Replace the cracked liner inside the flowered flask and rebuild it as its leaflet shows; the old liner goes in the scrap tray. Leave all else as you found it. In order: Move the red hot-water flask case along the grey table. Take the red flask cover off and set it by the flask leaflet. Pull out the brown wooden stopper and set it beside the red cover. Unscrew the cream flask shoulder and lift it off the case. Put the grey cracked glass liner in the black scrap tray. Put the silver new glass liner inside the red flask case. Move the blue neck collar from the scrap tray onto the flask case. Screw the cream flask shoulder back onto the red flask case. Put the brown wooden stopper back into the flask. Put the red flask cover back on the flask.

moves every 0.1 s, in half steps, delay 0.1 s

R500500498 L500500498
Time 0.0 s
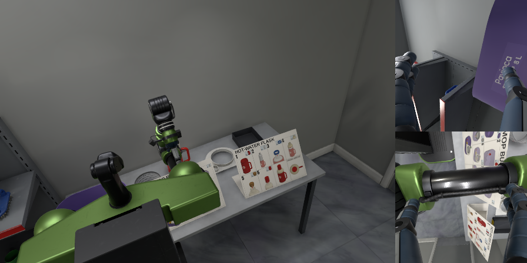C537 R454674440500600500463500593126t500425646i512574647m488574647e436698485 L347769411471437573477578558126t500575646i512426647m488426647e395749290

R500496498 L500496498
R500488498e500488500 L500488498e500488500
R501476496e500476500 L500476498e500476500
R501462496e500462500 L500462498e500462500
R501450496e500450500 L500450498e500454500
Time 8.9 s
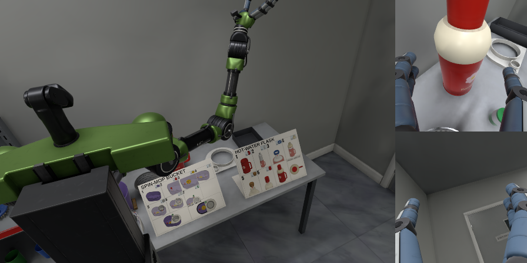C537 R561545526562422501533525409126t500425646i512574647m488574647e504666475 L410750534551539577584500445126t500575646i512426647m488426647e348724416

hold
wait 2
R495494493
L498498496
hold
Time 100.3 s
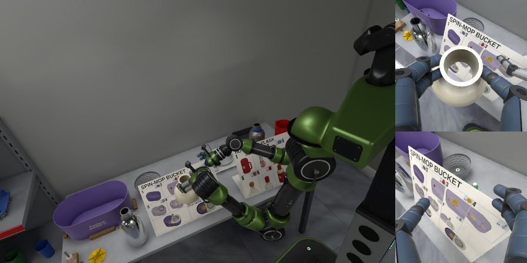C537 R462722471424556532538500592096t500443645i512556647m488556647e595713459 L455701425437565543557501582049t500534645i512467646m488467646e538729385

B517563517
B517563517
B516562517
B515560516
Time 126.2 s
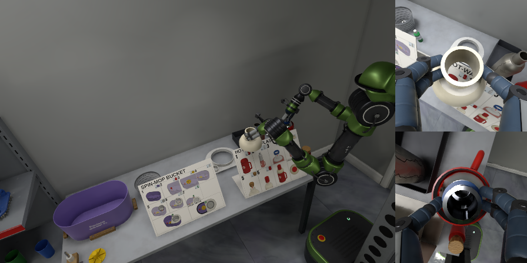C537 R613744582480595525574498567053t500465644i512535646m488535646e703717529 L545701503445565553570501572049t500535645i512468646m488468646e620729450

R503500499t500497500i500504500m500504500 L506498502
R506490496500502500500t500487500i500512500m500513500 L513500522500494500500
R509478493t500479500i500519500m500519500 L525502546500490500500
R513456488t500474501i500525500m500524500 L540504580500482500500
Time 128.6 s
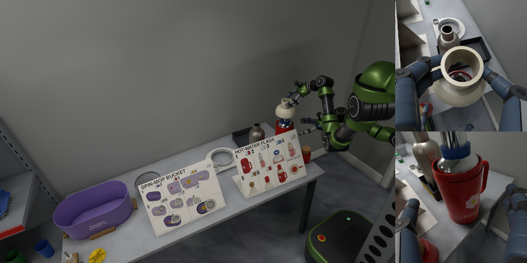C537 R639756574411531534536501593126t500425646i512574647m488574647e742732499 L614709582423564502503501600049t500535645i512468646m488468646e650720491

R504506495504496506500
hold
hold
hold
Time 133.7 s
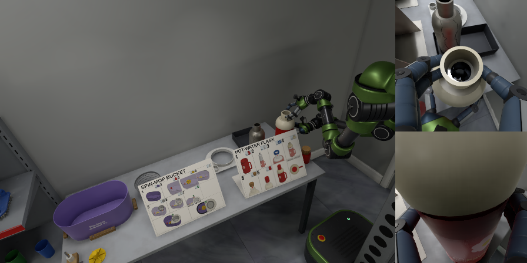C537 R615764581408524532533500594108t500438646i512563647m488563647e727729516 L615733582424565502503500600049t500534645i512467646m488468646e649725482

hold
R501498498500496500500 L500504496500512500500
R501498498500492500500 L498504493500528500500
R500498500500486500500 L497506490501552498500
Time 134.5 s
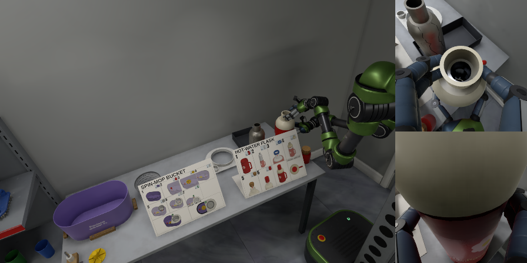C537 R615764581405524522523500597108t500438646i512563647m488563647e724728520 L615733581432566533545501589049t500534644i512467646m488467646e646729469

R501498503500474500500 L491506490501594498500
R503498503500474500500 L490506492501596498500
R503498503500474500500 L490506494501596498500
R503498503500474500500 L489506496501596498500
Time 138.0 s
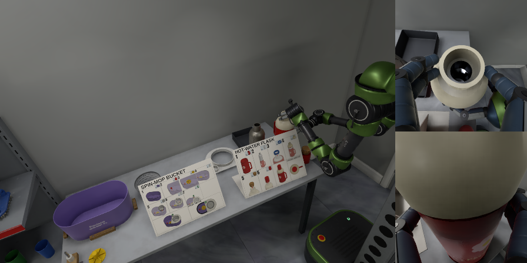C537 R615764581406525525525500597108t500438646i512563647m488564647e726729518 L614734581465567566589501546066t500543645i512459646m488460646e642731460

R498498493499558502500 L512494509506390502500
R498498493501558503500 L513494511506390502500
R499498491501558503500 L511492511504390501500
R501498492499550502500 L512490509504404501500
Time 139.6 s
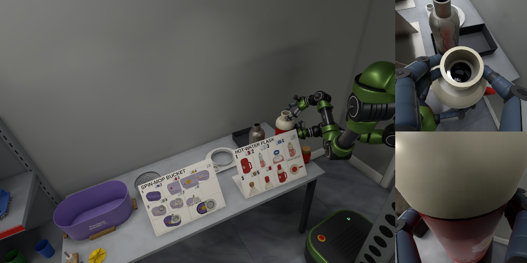C537 R615764581432525569571500570108t500438646i512563647m488564647e733732504 L615733582424564505506500600055t500537646i512465647m488465647e649725481

R502498501500476500500 L499500491500546500500t500466488i500526493m500526493
R504498501500464500500 L497500490498568499500t500464486i500528492m500528492
R505498504500456500500 L496500488500586500500t500465486i500529491m500530491
R504498506500454500500 L496500488501592498500
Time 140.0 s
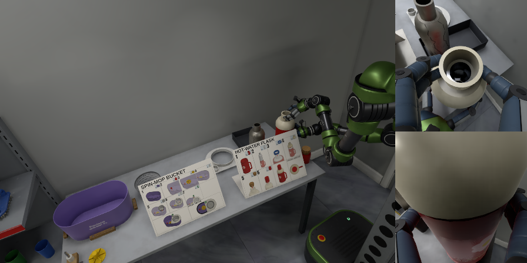C537 R615764581423525559561500580108t500438646i512563647m488563647e733731506 L615734582428565525533501594050t500533645i512466647m488466647e647728473

R504498506500452500500 L494500487503594499500t500466487i500530491
R504498506500452500500 L494500489503594499500
R505498508500452500500 L493500491502594501500
R505498508500452500500 L494500493502594501500
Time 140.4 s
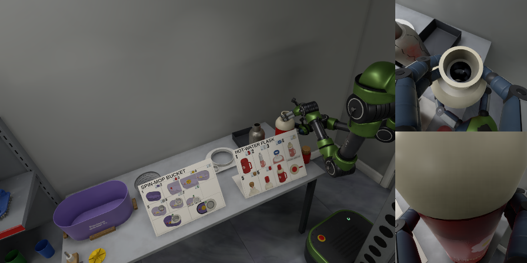C537 R615764581410524536537500593108t500438646i512563647m488563647e728730513 L614734581451565558577501564050t500533645i512466647m488466647e643731460

R505498508500452500500 L493500495501596498500
R503500508500450500500 L493500497501596498500
R503500508500450500500 L491500496501596498500
R502500505500452500500 L490498498501592498500
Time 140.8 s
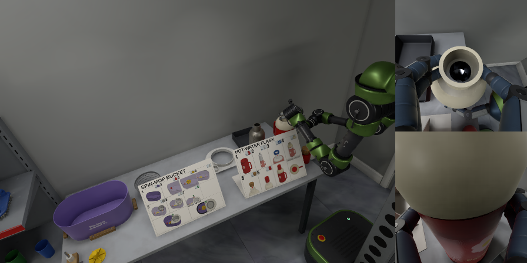C537 R615764582403524510510500600108t500438646i512563647m488563647e721726526 L614734581489565575599501514050t500533645i512466647m488466647e638730463

R503498503499460497500 L493498497501576498500
R504498501499470497500 L494498498501558498500
L497496497500534500500
R503498497500490500500
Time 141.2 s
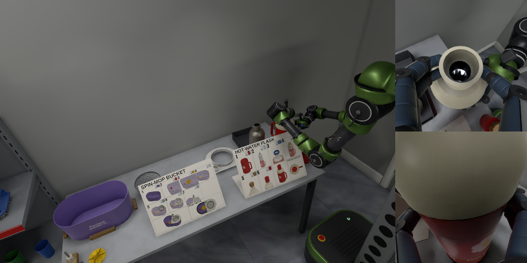C537 R615764582404524488488500599108t500438646i512563647m488563647e713716541 L613734581523564573595500470050t500533645i512466647m488466647e627725475

R503498497500496500500
hold
hold
L501498498501498498500t500474492i500523494m500523494
R503498497500502500500 L501498498501494498500t500491498i500508499m500508499
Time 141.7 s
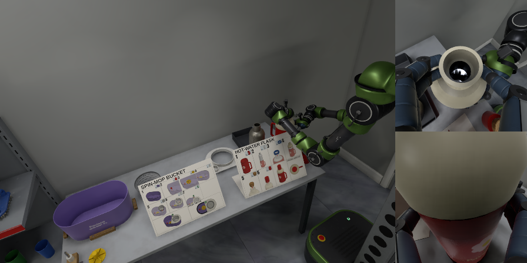C537 R615764582404524487486500599108t500438646i512563647m488563647e712716542 L613734581524565573595501468050t500533645i512466647m488466647e626725476

Lt500501500i500499500m500499500
R503498497500504500500 L501498496500492500500t500502500i500498500m500498500
R501498496500508500500 L503498497500484500500t500502500i500496500m500496500
R501498496500518500500 L505498498500466500500t500503500i500495500m500496500
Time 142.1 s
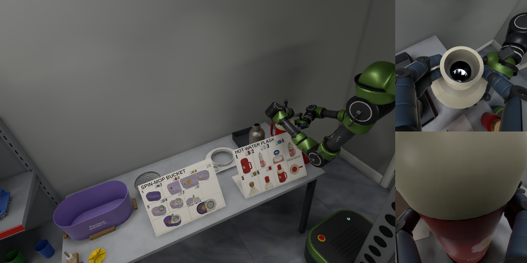C537 R615764582404524488488500599108t500438646i512563647m488563647e713717540 L613734581521564573596500472055t500537645i512465647m488465647e628726474

R500500494500534500500 L509500499498434499500t500505500i500494500m500495500
R502500490500550500500 L513500499498402499500t500506501i500496500
R502498488500560500500 L516498498500382500500t500504501
R502498488500564500500 L516496498501378503500t500501501
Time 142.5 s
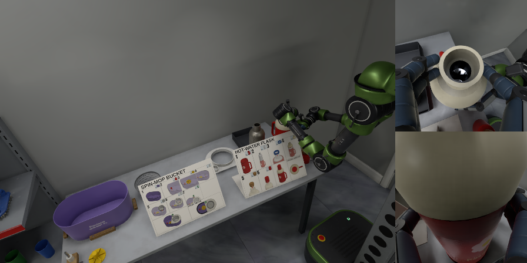C537 R615764582403524503503500600108t500438646i512563647m488563647e718723531 L613735581498566575600500503064t500541645i512460647m488460647e634729467

R502498490499562502500 L513494501503382503500
R499498491499560502500 L511494504504388501500
R498498493501558503500 L512494509506390502500
R498498493501558503500 L511494511506390502500
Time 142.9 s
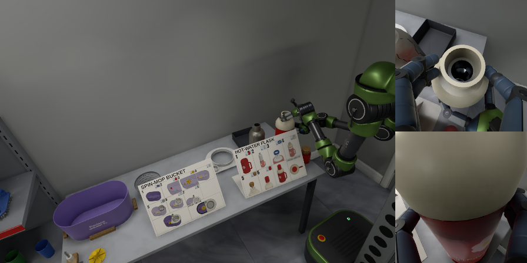C537 R615764581412525540541500591108t500438646i512563647m488563647e729730512 L614735581446566551570502572066t500542646i512459647m488459647e644731462

R498498493499556502500 L511494511505392504500
R499496491499548502500 L510492508503406503500
R501496492500538500500 L508492507503424503500
R500496494500524500500 L505494504502452501500
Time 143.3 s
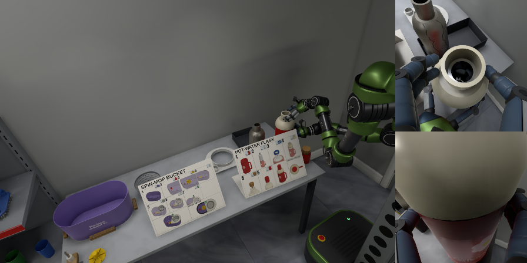C537 R615764581426524563565500576108t500438646i512563647m488563647e733731506 L614735582426565517524501597065t500542646i512459647m488459647e647728474

L502494501502476501500
hold
L501498496
hold
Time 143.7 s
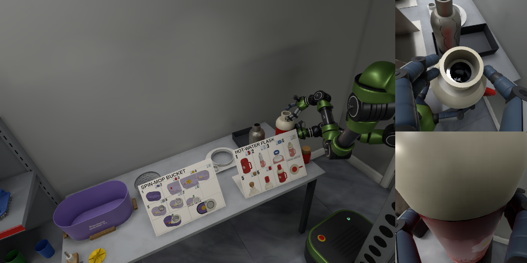C537 R615764581433525570572500569108t500438646i512563647m488563647e734732504 L615734582424565502503500600065t500542646i512459647m488459647e649725482

hold
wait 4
L499498497500502500500t500493500i500508500m500508500
R501496498500498500500 L499498497500504500500t500497500i500502500m500502500
L499498497500506500500t500485497i500511498m500511498
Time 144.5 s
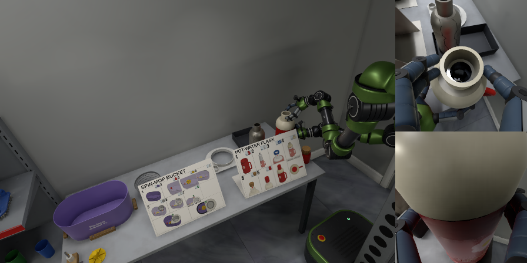C537 R615764581433525570572500569108t500438646i512563647m488563647e734732504 L615734582424565503504500600058t500538646i512463647m488463647e649725481

R500496500501496503500 L501500496500506500500t500495500i500505500m500505500
R500496500501494503500 L501500496500512500500t500499500i500505500m500501500
R500496500500488500500 L502500494500522500500t500489498i500507499m500508499
R502496501500476500500 L499502491500546500500t500474492i500517496m500518496
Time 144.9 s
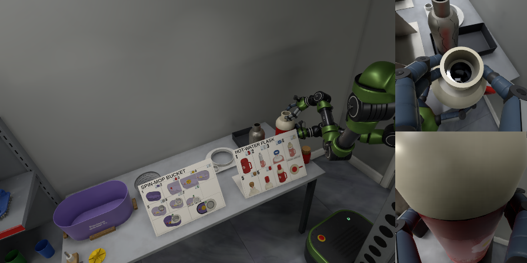C537 R615764581431524568570500571108t500438646i512563647m488563647e734732504 L615734582424565506508500600054t500537646i512466647m488465646e649725480

R504496501500466500500 L497502490500568500500t500463485i500526492m500527492
R503496503500456500500 L496500488500584500500t500465486i500527492m500527492
R502496505500454500500 L496500488500592500500t500465487i500529492m500529492
R503496508500452500500 L494500487501594498500t500466487
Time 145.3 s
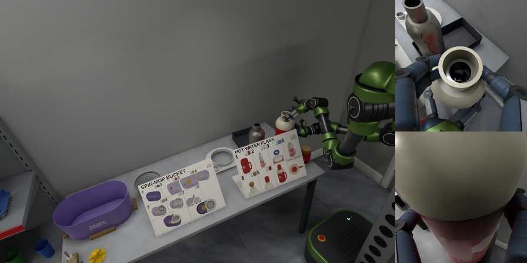C537 R615764581419524554555500583108t500438646i512563647m488563647e732731507 L615734582432565534545501589050t500533644i512466646m488466646e646729469

R505498508500452500500 L494500489503594499500
R505498508500452500500 L495500492503594499500
R505498508500452500500 L494500493503594499500
R505498508500452500500 L493500495503596499500
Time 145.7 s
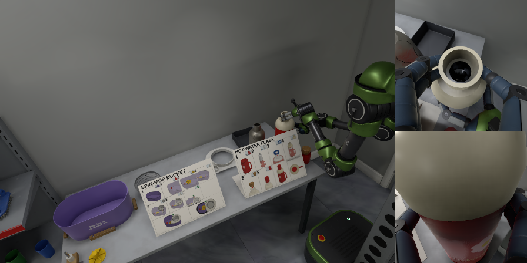C537 R615764581408524529530499595108t500438646i512563647m488563647e727729516 L614734581459565564585501553050t500533644i512466646m488466646e642731459

R505498508500452500500 L491500495501596498500
R504498506498450499500 L491500496501596498500
R504498506498452499500 L491498496501592498500
R505498504501460498500 L493498497501578498500
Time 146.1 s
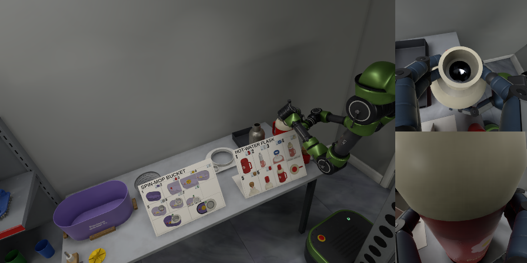C537 R615764582403524500500500600108t500438646i512563647m488563647e717721534 L614734581504565576600501494050t500533644i512466646m488466646e633728469

R504496501501470498500 L493498495501558498500
L498498495498534499500
L500496496
R505498498500496500500
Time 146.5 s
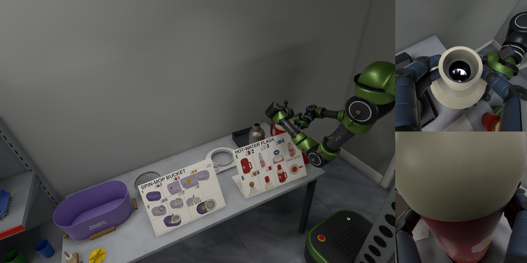C537 R615764582404524488487499599108t500438646i512563647m488563647e713717541 L613734581523564573595500469050t500533644i512466646m488466646e627725475

hold
L501498498501500498500
hold
hold
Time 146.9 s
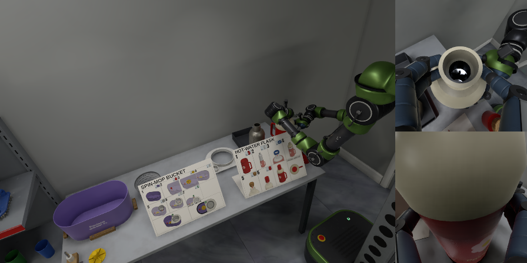C537 R615764582404524487486499599108t500438646i512563647m488563647e712716542 L613734581524565572595500468050t500533644i512466646m488466646e626725476

R503498497
L501498496500498500500t500482495i500515497m500515497
R503498497500502500500 L501498496500496500500t500501500i500501500m500501500
L501498496500494500500t500501500i500499500m500499500
R503498497498504499500 Lt500502500i500497500m500497500
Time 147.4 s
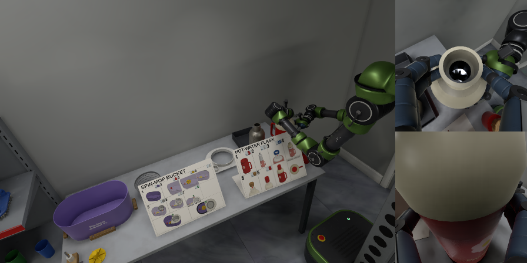C537 R615764582404524487487499599108t500438646i512563647m488563647e712716541 L613734581523565573595500470053t500536645i512465647m488465646e627725475

R503498497500506500500 L503498497500488500500t500502500i500496500m500496500
R501498496500512500500 L503498497500478500500t500505500i500494500m500494500
R502498494500524500500 L507500498500450500500t500506500m500496500
R501498492500542500500 L511500500500416500500t500505501i500497500
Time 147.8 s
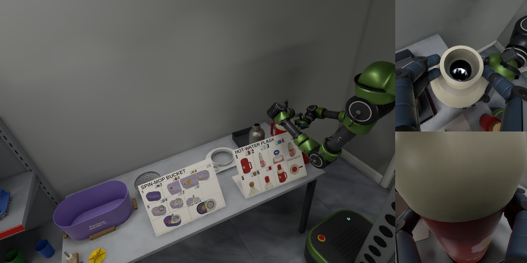C537 R615764582403524493493500600108t500438646i512563647m488563647e715719537 L613735581513565575598500482063t500540645i512460647m488460646e630727472

R502498488500556500500 L515500499500390500500t500502501
R503498486499562502500 L516496498502380501500
R502496488499562502500 L515494499502380501500
R499496491499560502500 L512494502504384501500
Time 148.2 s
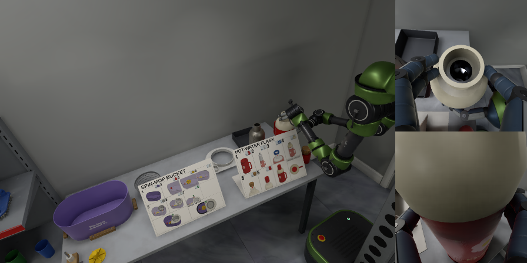C537 R615764581405525521521500598108t500438646i512563647m488563647e722726524 L614735581471566569593501538066t500542645i512459646m488459646e639731461

R498496493499558502500 L512494507504390501500
R498496493501558503500t500540500i500470502m500468502 L512492509505392504500
R498496493501556503500 L511492511505392504500
R499496491499552502500 L511490511505398504500
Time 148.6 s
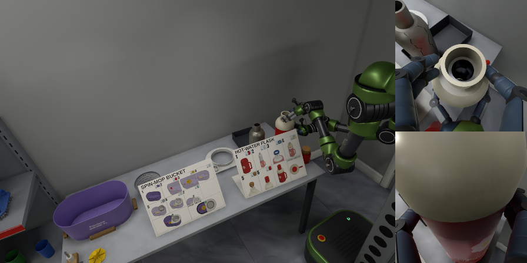C537 R615764581420524554556500583108t500438646i512563647m488563647e731731508 L614735581432566532544502590066t500542646i512459646m488459646e645730467

R499496491499544502500 L508492507506414502500
R500496494500532500500 L507492505504438501500
L504494501502464501500
hold
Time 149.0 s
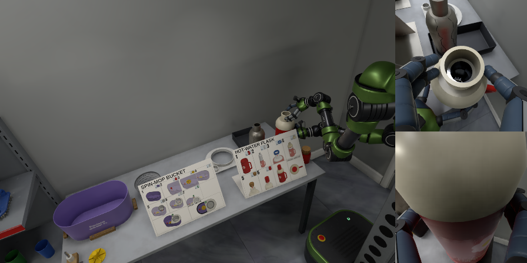C537 R615764581433525570572500570108t500438646i512563647m488563647e734732504 L615734582424565504505500600066t500542646i512459646m488459646e649725480

hold
hold
hold
L501498498500502500500t500492500i500508500m500508500
R501496498501498503500 L501500498500506500500t500497500i500502500m500503500
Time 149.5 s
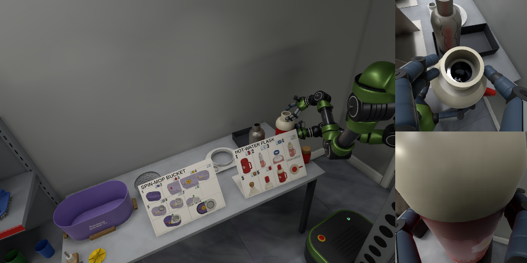C537 R615764581433525570572500569108t500438646i512563647m488563647e734732504 L615734582424565502503500600065t500542646i512459646m488459646e649725481

Lt500485498i500511499m500511499
R501496498500496500500 L500500496500506500500t500495500i500505500m500505500
R501496498500494500500 L500498496500512500500t500501500i500505500
R500496500500488500500 L500500494500522500500t500491498i500506499m500507499
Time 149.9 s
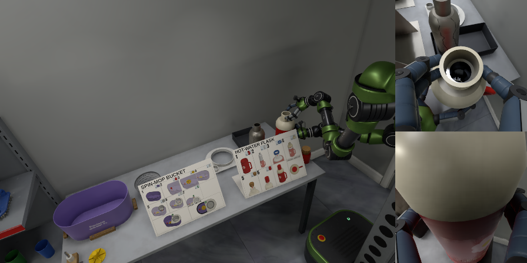C537 R615764581432524569571500570108t500438646i512563647m488563647e734732504 L615734582424565505506500600053t500536645i512465646m488465646e649725480

R502496501500476500500 L498500493500546500500t500475493i500516497m500516497
R504496501500464500500 L497500490500568500500t500463486i500525493m500525493
R503496503500456500500 L496500488500586500500t500464486i500527492m500527492
R505496504500454500500 L494500487500592500500i500528492m500528492
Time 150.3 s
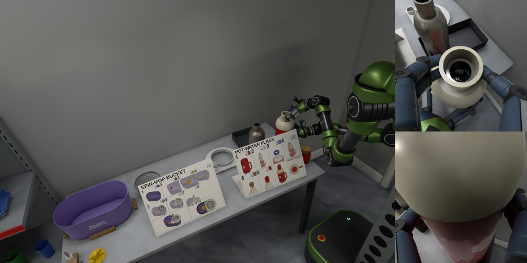C537 R615764581423524559560500580108t500438646i512563647m488563647e733731506 L615735582428565525533501594050t500533644i512466646m488466646e647728473

R504496506500454500500 L494500487502594501500
R504498506500452500500 L494500489503594499500
R505498508500452500500 L493500491503594499500
R505498508500452500500 L494500493501594498500
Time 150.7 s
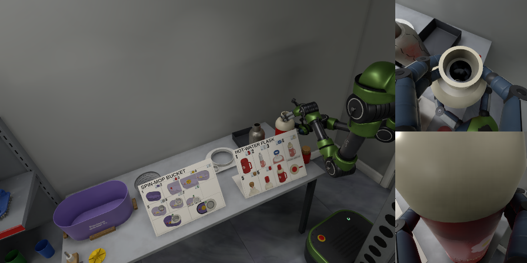C537 R615764581410524536537499593108t500438646i512563647m488563647e728730513 L614735581451565558577501564050t500533644i512466646m488466646e643731460

R505498508500452500500 L493500495503594499500
R505498508500452500500 L493500497501596498500
R504498506500452500500 L491500496501596498500
R504498506498452499500 L491498496501592498500
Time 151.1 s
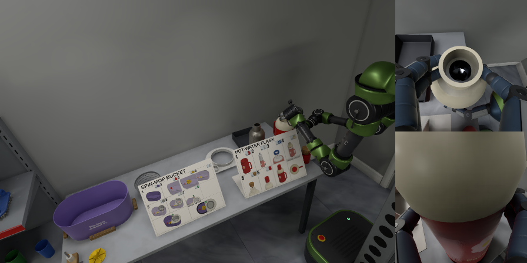C537 R615764582403524507507499600108t500438646i512563647m488563647e719724530 L614735581494565576600501508050t500533644i512466646m488466646e636730465

R503498503499460497500 L491498496501578498500
R504496501501470498500 L494496498501558498500
R503496499501482498500 L497496497500534500500
hold
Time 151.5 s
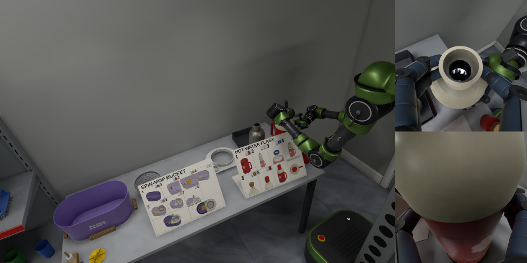C537 R615764582404524488488500599108t500438646i512563647m488563647e713716541 L613735581523564573595500470050t500533644i512466646m488466646e627726475

hold
hold
hold
R503498499
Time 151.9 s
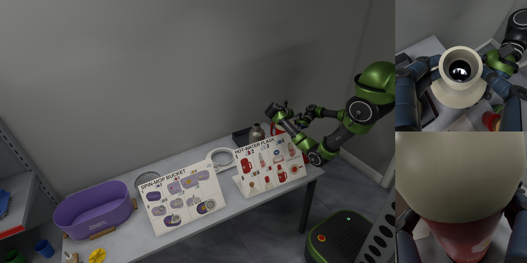C537 R615764582404524487486500599108t500438646i512563647m488563647e712716541 L613735581524564573595501468050t500533644i512466646m488466646e627725476

hold
hold
L503496499
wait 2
L503496499500498500500t500482496i500515497m500515497
R503498497499502502500 L503496497500496500500t500499500i500501500m500501500
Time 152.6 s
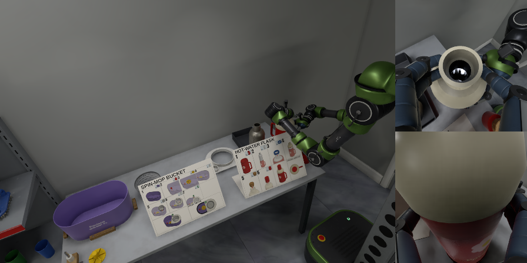C537 R615764582404524487486500599108t500438646i512563647m488563647e712716542 L613735581524565573595500468050t500533644i512466646m488466646e627725476

L503496497501494498500t500501500i500499500m500499500
R501498496500504500500 L503498497501492498500t500502500i500497500m500497500
R501498496500510500500 L503498497500482500500t500503500i500496500m500497500
R502498494500518500500 L505498498500468500500t500505500i500494500m500495500
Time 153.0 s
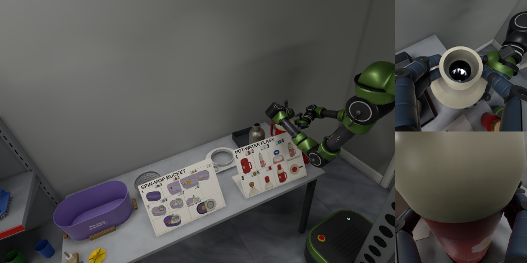C537 R615764582404524488487500599108t500438646i512563647m488563647e713717540 L613735581521564573596500472055t500536645i512464647m488463646e628726474

R501498492500534500500 L509500499499434502500t500507500i500496500
R502498490500550500500 L513502499500402500500t500505501
R502498488500560500500 L516500498500382500500t500502501
R502496488499564502500 L514496497502378501500
